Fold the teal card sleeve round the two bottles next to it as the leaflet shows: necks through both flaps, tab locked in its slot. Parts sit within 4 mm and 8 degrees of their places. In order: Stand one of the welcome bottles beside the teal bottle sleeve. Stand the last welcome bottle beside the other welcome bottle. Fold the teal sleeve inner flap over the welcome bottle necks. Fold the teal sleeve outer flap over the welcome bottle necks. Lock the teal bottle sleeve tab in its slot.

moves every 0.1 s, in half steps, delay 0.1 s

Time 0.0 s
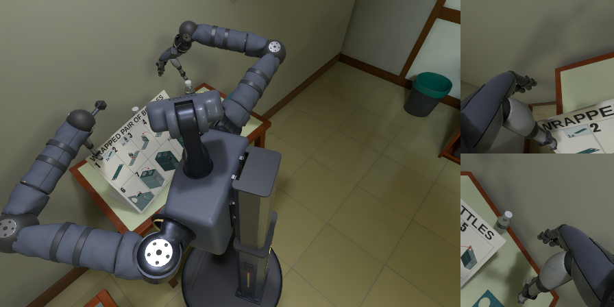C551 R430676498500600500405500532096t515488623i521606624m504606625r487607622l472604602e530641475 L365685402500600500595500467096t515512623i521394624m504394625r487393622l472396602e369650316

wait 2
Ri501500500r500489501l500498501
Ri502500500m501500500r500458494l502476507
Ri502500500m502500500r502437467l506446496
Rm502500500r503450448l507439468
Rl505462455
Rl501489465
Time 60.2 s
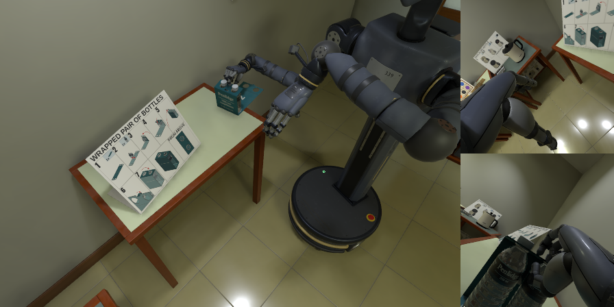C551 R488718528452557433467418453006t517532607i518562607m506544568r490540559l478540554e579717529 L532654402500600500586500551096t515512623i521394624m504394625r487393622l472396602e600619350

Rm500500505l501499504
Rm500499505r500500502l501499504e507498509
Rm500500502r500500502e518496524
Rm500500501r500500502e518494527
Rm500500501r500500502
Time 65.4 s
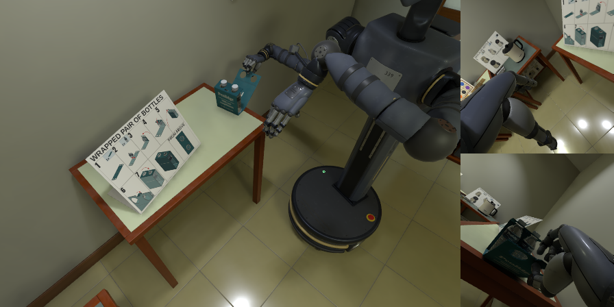C551 R510721560445560442465420451007t517531606i518563608m506544574r490540566l479539559e596712545 L532654402500600500586500551096t515512623i521394624m504394625r487393622l472396602e600619350

R479456467491506509500
R474458464492506511500
R471460460492506511500t500501500
R469464454490508512500
R468468452490508514500
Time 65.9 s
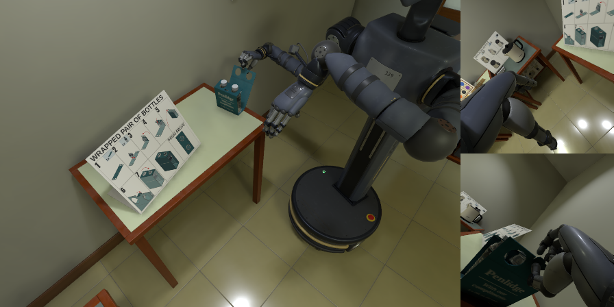C551 R503709550436550442470414459007t517531606i518563608m506544575r490540566l479539559e593717535 L532654402500600500586500551096t515512623i521394624m504394625r487393622l472396602e600619350

R468474452488508514500
R469478456488506512500
R474486462488506512500
R479490469490504512500
R484494476489502510500
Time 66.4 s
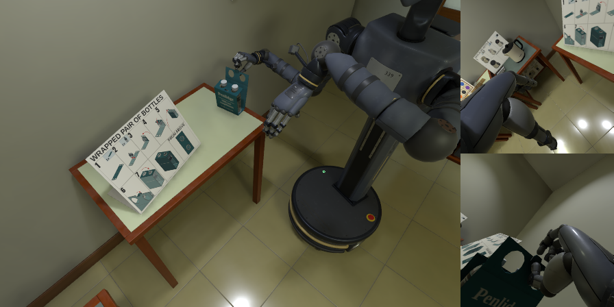C551 R494703538427535442478407470007t517532606i518563608m506544575r490540566l479539559e589721524 L532654402500600500586500551096t515512623i521394624m504394625r487393622l472396602e600619350

R490498485489500508500
R495502491489500508500
R497502494489500506500
hold
R500502498498500502500t500499501
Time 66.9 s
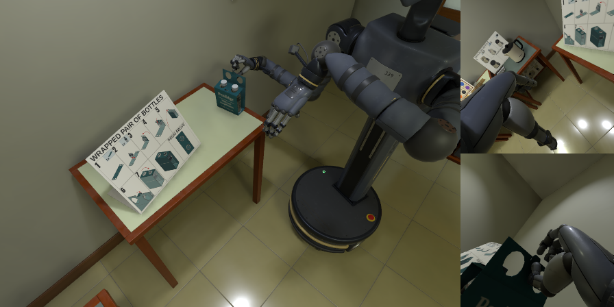C551 R492702535425525439485403480006t517532606i518563608m506544575r490540566l479539559e586721519 L532654402500600500586500551096t515512623i521394624m504394625r487393622l472396602e600619350

hold
R500500500
hold
R495504497
R493508493
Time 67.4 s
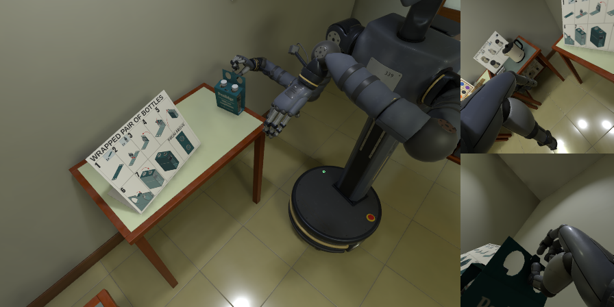C551 R492703535424524439486403480007t517531607i518563608m506544575r490540566l479539559e586721519 L532654402500600500586500551096t515512623i521394624m504394625r487393622l472396602e600619350

R493508495502500498500
R498506498i500499500
R500504500507500495500
R500504498511500492500i500498499
R498504498517500489500
